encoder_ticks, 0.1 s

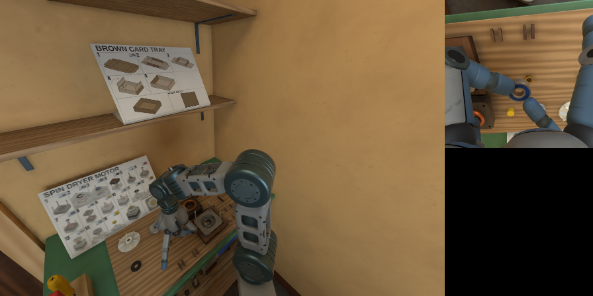R joints 20 -64 1 122 0 57 -16, 432 156 124, 0 0 -100, 50 87 1, 22, tips 0 -21 127, 109 0 149, 0 21 128, -111 0 148. Torso joints 585. Base. Camera 24 129 732, 80 -33 -50, -38 -93 0
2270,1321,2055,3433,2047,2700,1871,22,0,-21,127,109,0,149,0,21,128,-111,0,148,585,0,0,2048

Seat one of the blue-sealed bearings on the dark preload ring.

2307,1363,2028,3412,2053,2752,1894,8,0,-15,123,102,0,153,0,13,122,-104,0,153,585,0,0,2048
